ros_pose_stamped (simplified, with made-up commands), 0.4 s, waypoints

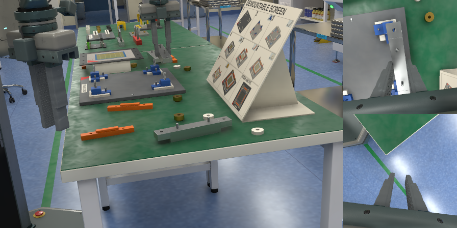R 481 -449 129, 0 0 -100, 94 -33 0, 26. L 467 297 104, -2 7 -100, 90 44 1, 29. Base. Camera 896 -1096 385, -27 90 -33, 96 26 -7
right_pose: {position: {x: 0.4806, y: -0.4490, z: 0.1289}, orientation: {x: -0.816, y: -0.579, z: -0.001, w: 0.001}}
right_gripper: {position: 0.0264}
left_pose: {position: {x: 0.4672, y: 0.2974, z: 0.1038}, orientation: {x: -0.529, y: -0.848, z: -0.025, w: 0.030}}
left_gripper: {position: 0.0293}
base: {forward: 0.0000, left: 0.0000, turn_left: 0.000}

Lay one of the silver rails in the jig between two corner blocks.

right_pose: {position: {x: 0.4813, y: -0.4482, z: 0.1296}, orientation: {x: -0.813, y: -0.583, z: 0.002, w: 0.002}}
left_pose: {position: {x: 0.4560, y: 0.2778, z: 0.0618}, orientation: {x: -0.529, y: -0.848, z: -0.023, w: 0.037}}
left_gripper: {position: 0.0000}
base: {forward: 0.0000, left: 0.0000, turn_left: -0.001}
